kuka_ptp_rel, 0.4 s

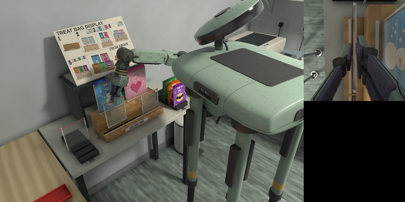R joints 23 101 -65 113 -67 84 -6, 539 329 208, -8 39 -92, 98 21 1, 7. Torso joints 611. Base. Camera -517 619 862, 77 -37 -53, -46 -88 -6

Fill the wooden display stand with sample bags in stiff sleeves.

PTP_REL {A1 11.66, A2 -3.94, A3 3.18, A4 4.44, A5 2.35, A6 4.22, A7 -6.62}
GRIP(0.2)
